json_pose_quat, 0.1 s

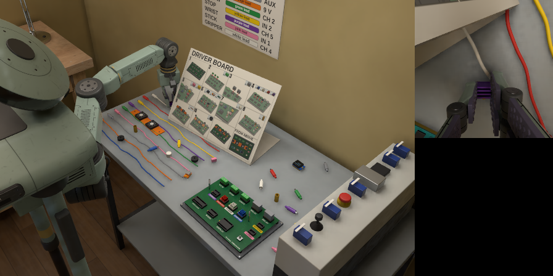R 781 338 26, 0 0 -100, -91 41 0, 14. Base. Camera -54 -832 995, 51 58 -63, 74 -67 0
{"arm": {"position": [0.781, 0.338, 0.026], "rotation": [0.001, 0.544, -0.839, -0.002], "gripper": 0.014}, "base": [0.000, 0.000, 0.000]}

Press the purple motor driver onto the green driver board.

{"arm": {"position": [0.780, 0.339, 0.040], "gripper": 0.007}}
